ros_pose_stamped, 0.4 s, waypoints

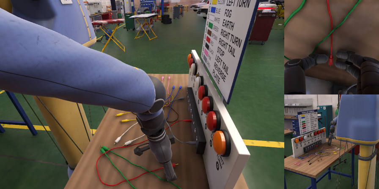R 633 -457 9, 21 8 -98, -34 94 0, 21, tips 0 -22 158, 15 21 160, -15 21 160. Base. Camera 624 -799 538, -16 83 -53, 99 16 -6
pose: {position: {x: 0.6333, y: -0.4573, z: 0.0086}, orientation: {x: -0.170, y: 0.979, z: 0.020, w: 0.108}}
gripper: {position: 0.0213}
thumb: {thumb_x: 0.0000, thumb_y: -0.0224, thumb_z: 0.1583}
index: {index_x: 0.0152, index_y: 0.0214, index_z: 0.1600}
middle: {middle_x: -0.0152, middle_y: 0.0214, middle_z: 0.1599}
base: {forward: 0.0000, left: 0.0000, turn_left: 0.000}

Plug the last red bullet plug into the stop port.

pose: {position: {x: 0.6322, y: -0.4573, z: 0.0030}, orientation: {x: -0.170, y: 0.979, z: 0.020, w: 0.109}}
gripper: {position: 0.0215}
thumb: {thumb_x: 0.0000, thumb_y: -0.0223, thumb_z: 0.1583}
index: {index_x: 0.0152, index_y: 0.0223, index_z: 0.1600}
middle: {middle_x: -0.0152, middle_y: 0.0211, middle_z: 0.1598}
base: {forward: 0.0003, left: 0.0000, turn_left: 0.001}
